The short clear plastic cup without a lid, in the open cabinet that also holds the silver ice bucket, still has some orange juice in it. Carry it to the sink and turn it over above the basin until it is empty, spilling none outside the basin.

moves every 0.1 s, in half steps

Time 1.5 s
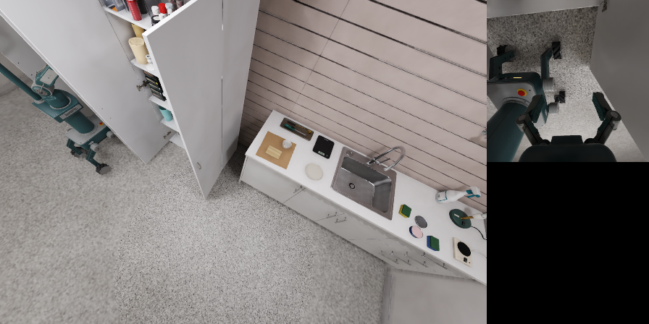C562 R208875577501600500586499449070

R497496499
B496497500
B484491500
R501498497 B470483500
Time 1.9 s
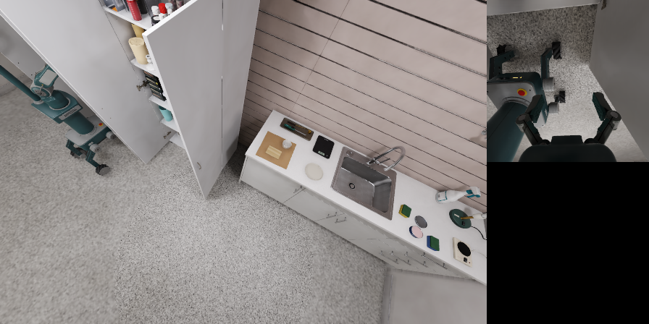C562 R207874572501600500586499449070

B461477500
B460476500
B466480500
B479488500
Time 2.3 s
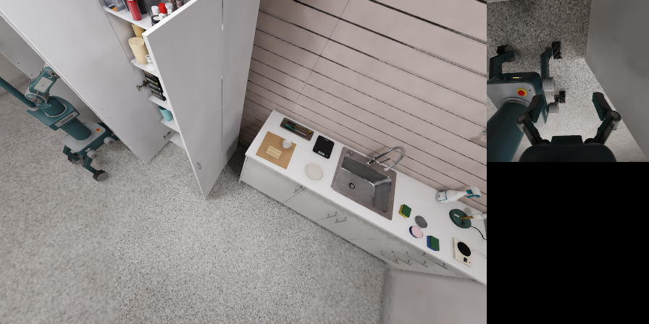C562 R208875552500600500586500449070

B493497500
hold
hold
hold
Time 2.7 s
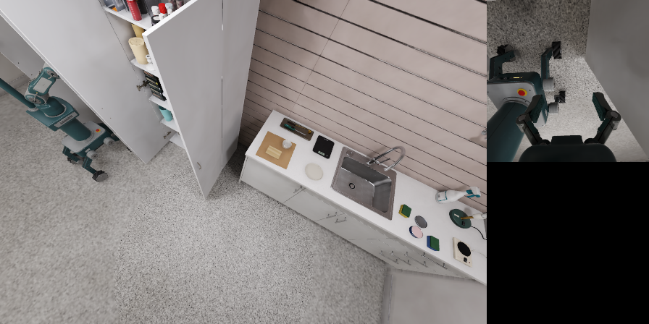C562 R207875553501600500586499449070

hold
hold
R500498500 B500500500
R500500507501500497500
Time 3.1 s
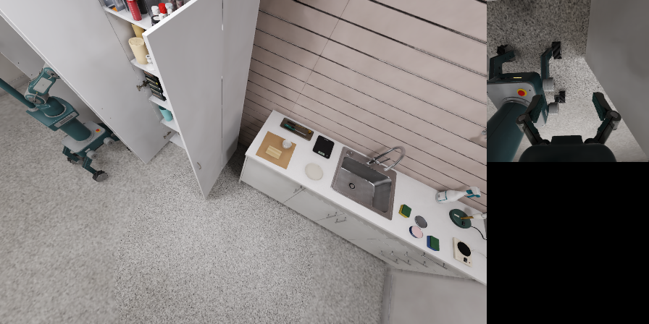C562 R207875553501600500586499449070

R500504521501500495500
R504508535503500489500
R505514553505500485500
R504518570506500483500
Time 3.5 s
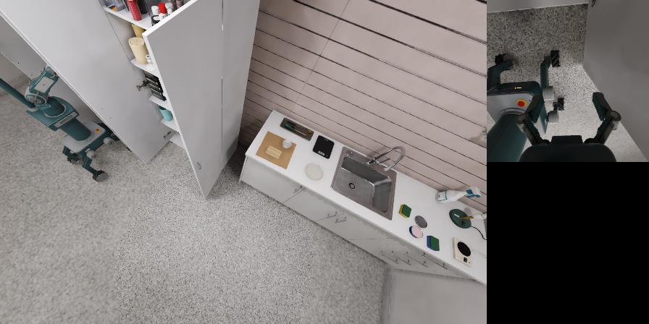C562 R208878562509600503585494448070

R501522585508502479500
R496522600514502476500
R489522613519500473500
R478520622523500473500
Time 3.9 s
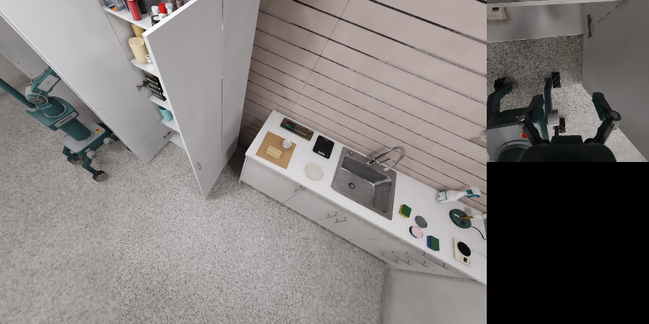C562 R207884585527595514583484446070

R466518624527500475500
R455514626531498477500
R446510622533496481500
R438506615535496484500
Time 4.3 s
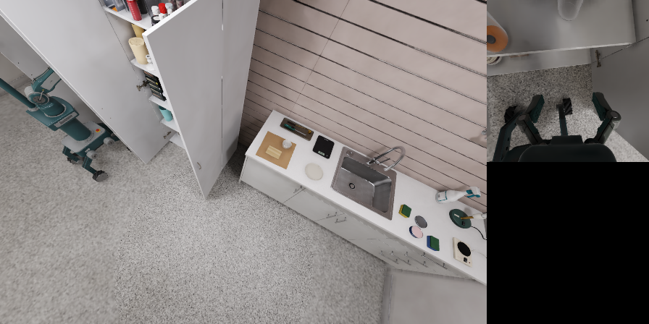C562 R196887613541584535581484444070

R431502605537496488500
R428500591534494492500
R430498575532494495500
R437496562529494497500
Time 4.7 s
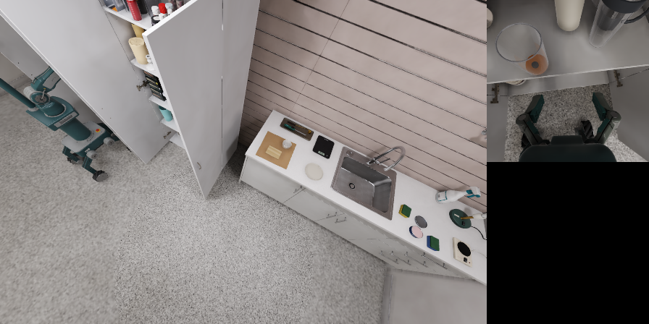C562 R183888630543573553582492444070

R447494547523494500500
R459494533517496502500
R474494520512498500500
R489496509
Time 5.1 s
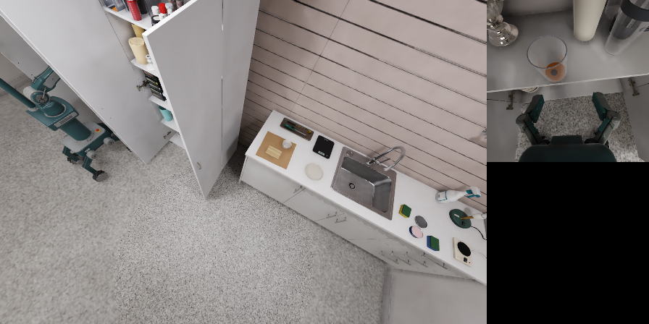C562 R173887638542565564584500445070

hold
hold
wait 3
R500494496
hold
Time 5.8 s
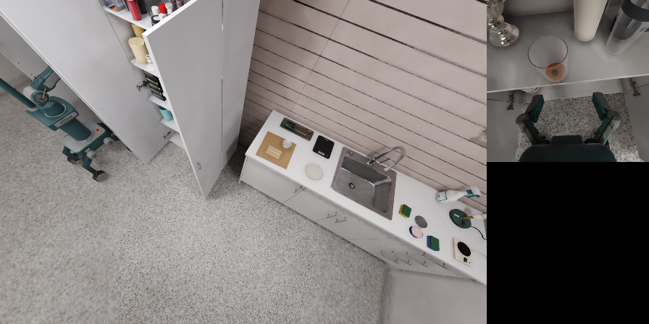C562 R173887638542565564584500446070

hold
R500498500502500499460
R503500505503500498500
R507502512505500497500
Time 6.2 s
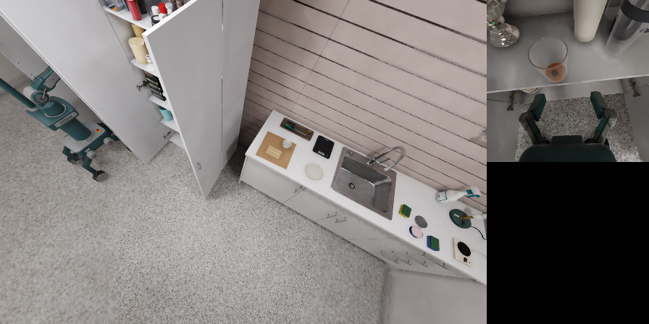C562 R173887639542563565584500446060

R515506521509500495500
R521508532514500492500
R528512544516498488500
R529512550516498488500
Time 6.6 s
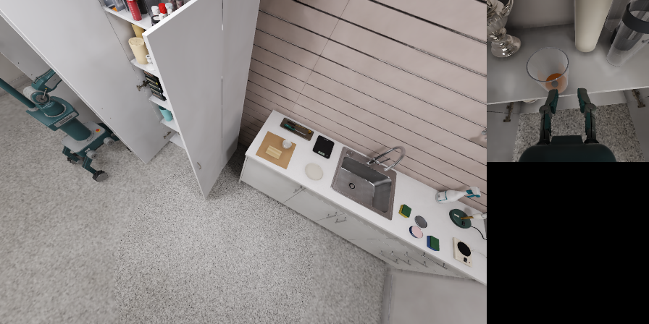C562 R178890646545555570584500446030

R531512554516500491500
R531510554512500493500
R528506544509500495500
R522502534507500496500
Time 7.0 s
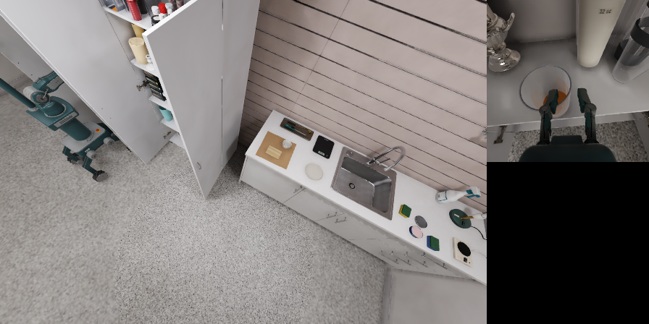C562 R184892657548546575584500446030

R513500522
R507500512
R505498504
hold
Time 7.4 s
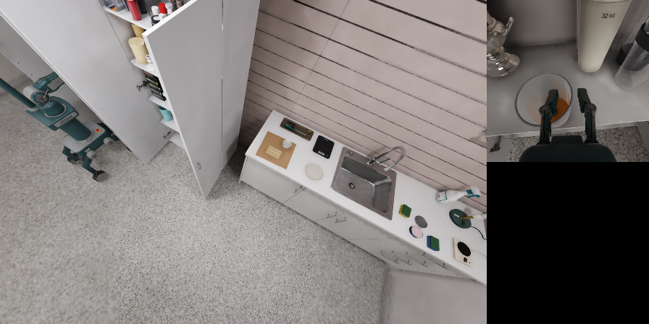C562 R186893661548544576584500446030

hold
hold
R504504502500500500484
R508512507
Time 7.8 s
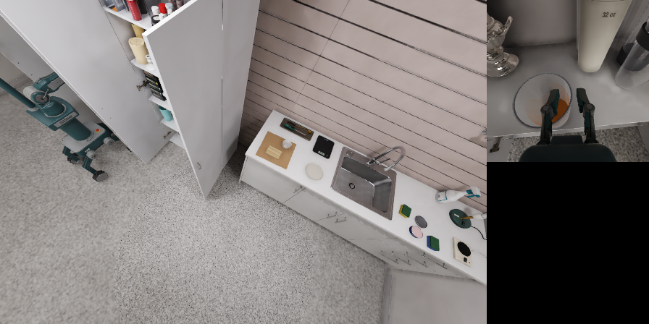C562 R187894662548544576584500446021

R511518510
R511518510
R507514508
R504508502
